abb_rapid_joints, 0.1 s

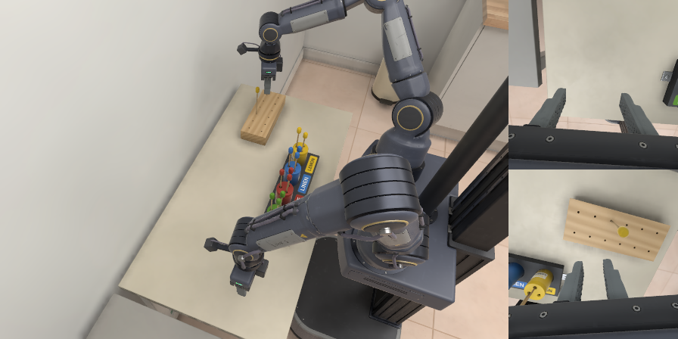R joints 22 38 28 83 -40 69 -1, 528 -275 219, -1 0 -100, 33 -94 0, 25. L joints 11 20 -13 119 -24 36 -4, 360 343 147, 0 0 -100, 0 -100 0, 70. Torso joints 583. Base. Camera 252 635 1023, 19 -56 -80, -94 -35 2
T_ROB_R: MoveAbsJ [22.1,37.8,28.2,83.3,-40.0,68.7,-1.2], vmax, fine, tool0;
T_ROB_R: g_MoveTo 25.1;
T_ROB_L: MoveAbsJ [10.8,20.4,-13.2,118.8,-24.1,35.7,-3.8], vmax, fine, tool0;
T_ROB_L: g_MoveTo 70.0;
Set_torso [582.8];
Set_base [0.0,0.0,0.0];

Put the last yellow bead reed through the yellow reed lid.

T_ROB_R: MoveAbsJ [22.9,43.8,27.5,73.9,-41.6,70.4,-9.7], vmax, fine, tool0;
Set_base [-0.2,-0.1,0.0];
